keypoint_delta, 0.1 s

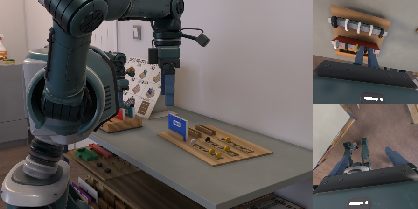R 25 207 966, 0 100 0, 6 0 -100, 110. L -175 435 1821, 0 100 0, 56 0 -83, 14. Base. Camera 546, 0 23 97, 100 0 0

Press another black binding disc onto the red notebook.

R500500500 L500500500504500494496500505 B500500500
